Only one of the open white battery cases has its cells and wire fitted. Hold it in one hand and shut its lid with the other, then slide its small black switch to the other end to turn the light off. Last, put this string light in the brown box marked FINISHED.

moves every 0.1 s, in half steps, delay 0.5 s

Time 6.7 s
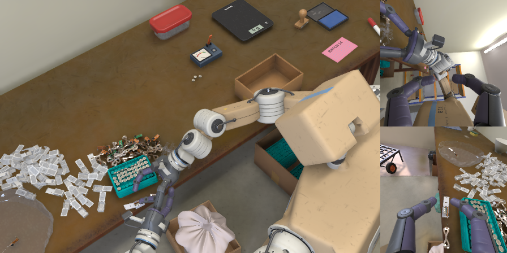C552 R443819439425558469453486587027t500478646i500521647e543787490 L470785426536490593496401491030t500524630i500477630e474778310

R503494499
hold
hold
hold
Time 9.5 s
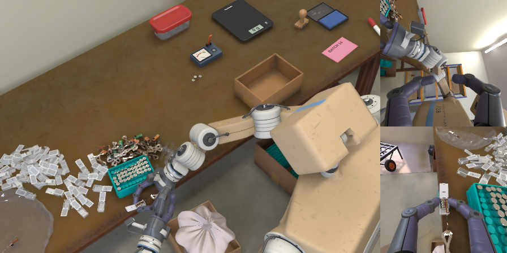C552 R439836441428562468454493588012t500486645i500515646e541795486 L470792425536490593496401491030t500524630i500477630e474786309

R545430527484472511500
R559436537483468513500
R564446541482466515500
R568452545482466515500
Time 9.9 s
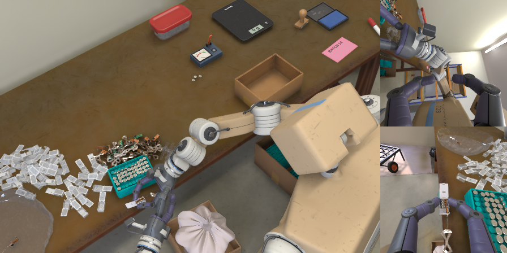C552 R442825441429558461449494586012t500486645i500515646e541793490 L470792425536490593496401491030t500524630i500477630e474786309

R567454547482468515500 L505498508
R569456548481468517500 L511504537493500503500
R568456545481468517500 L516512570486498508500
R571456549478468517500 L523518595480498509500
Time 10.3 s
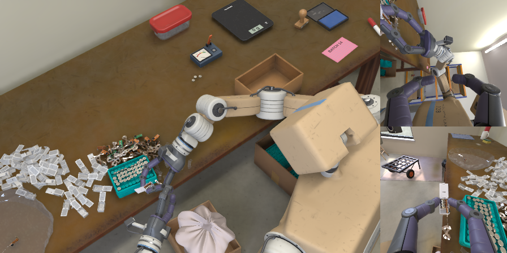C552 R452814447433548442434498575012t500486645i500515646e548794505 L470792426536490593496401491030t500524630i500477630e474786309

R570454546478470517500 L524520600478500510500
R567456544480472518500 L522520592479500508500
R561460538483474518500 L520516577482498508500
R540474526488484512500 L513508545488498505500
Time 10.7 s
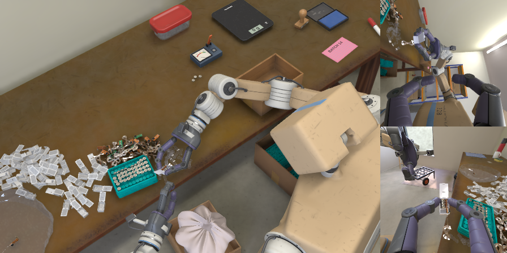C552 R466805456444532424419498559012t500486645i500515646e557797516 L471794433536495593498400495030t500524630i500477630e471789314

R518488508
hold
R502496497498498499500
hold
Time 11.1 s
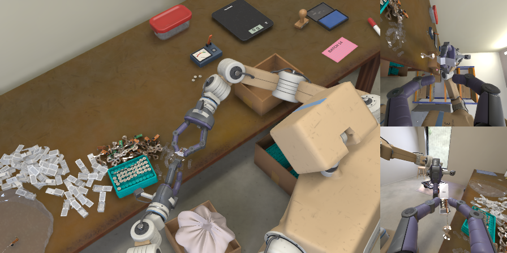C552 R480795466458513410409493542012t500486645i500515646e564797523 L476799453536511593504401510030t500524630i500477630e463793330

hold
R504498500
hold
L507496511497498505500
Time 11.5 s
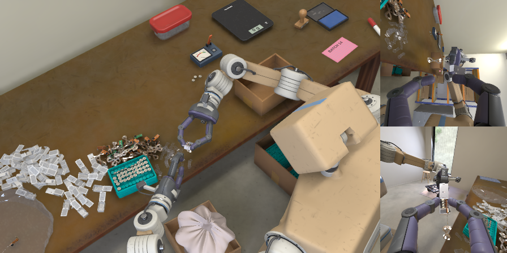C552 R481794466459512410409493540012t500486645i500515646e564796524 L476799454536512593504401511030t500524630i500477630e462793332

L514494531493494512500
L518488541485494517500
L516476535476496513500
L516470528470496512500
L514476527468498511500
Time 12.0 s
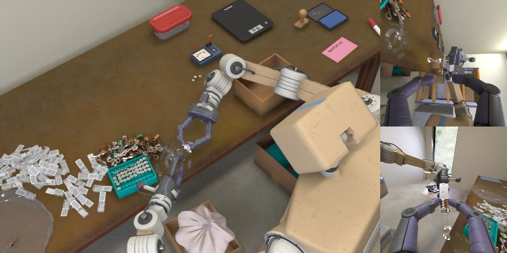C552 R481794466459512409409494540012t500486645i500515646e564796524 L476799455535514593507401512030t500524630i500477630e462792333

L511490528471498510500
L510502527473498510500
L512508523479498508500t500496500i500505500
L511512521484498507500
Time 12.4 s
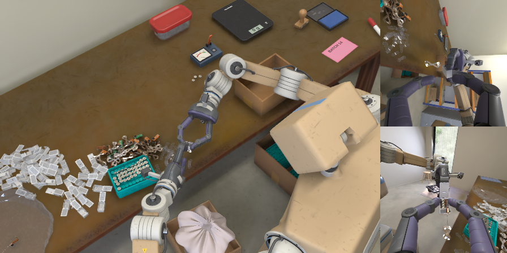C552 R481794466459512409409494540012t500486645i500515646e564796524 L479796462530530590515405527030t500523630i500477630e457785344

L507512516
L505504508t500497500i500505500
R504498500 L505500503i500505500
Lt500497500i500505500
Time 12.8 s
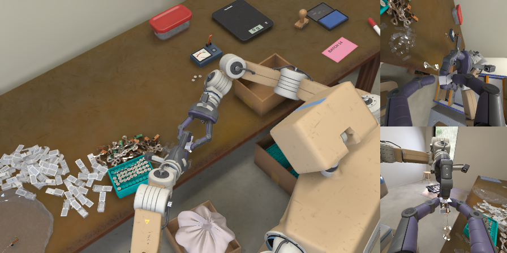C552 R481794466459512409409494540012t500486645i500515646e564796524 L481796467527549583520413544029t500523630i500477630e456775356

R504496500505500499500 L503498502t500497500i500505500
R505496499512500495500 L504498500t500496500i500500501
R505494499520502491500 L504496500t500498498i500505497
R504492500529502487500t500527485i500458472e490444506 L504496500t500492494i500516490
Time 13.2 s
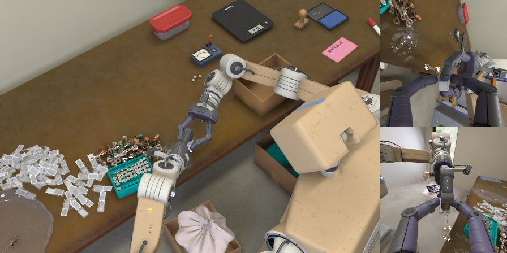C552 R481794467459512409409494540012t500486645i500515646e564796524 L482798470525552582522415547017t500518630i500484630e456774360

R504490500534502485500e488422509 L503498502t500486490i500525482
R504492500537502485500e487416502 L503498502t500485489i500525481
R505492499537504485500e484416495 Lt500483489i500526482
R504492498538504483500e484410484 L504496500t500483490
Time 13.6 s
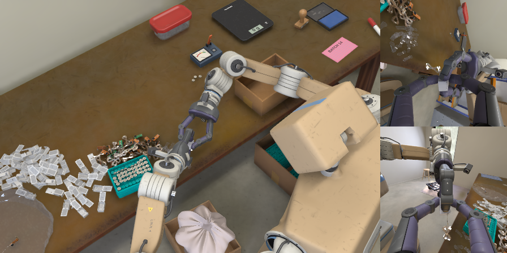C552 R482794467459520411409494540012t500486645i500515646e564793524 L482798470525552582522415547014t500516630i500485631e456774360

R504494498530502488500e487424483
R503496499516500493500
hold
hold
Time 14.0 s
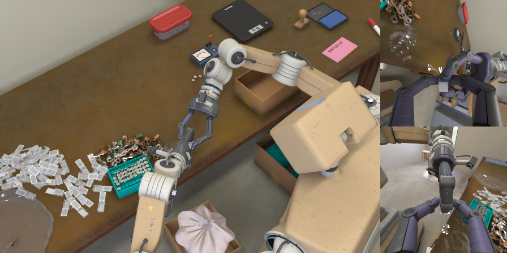C552 R482794467461546420409493540012t500486645i500515646e561777525 L482798471525552582521415547009t500515629i500489629e456774361

hold
hold
hold
R507496497 L502498497
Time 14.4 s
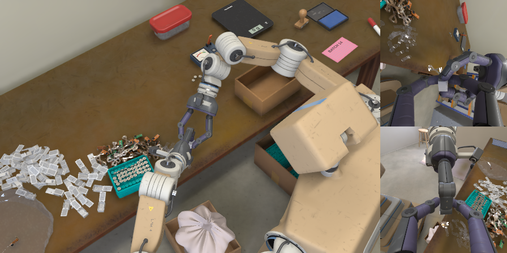C552 R482794467464558427409494540012t500486645i500515646e560767523 L482798471525551582521414547009t500514629i500489630e456774361

R507494497
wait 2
L501498498497500501500
Lt500486491i500521485
Lt500495497i500509495
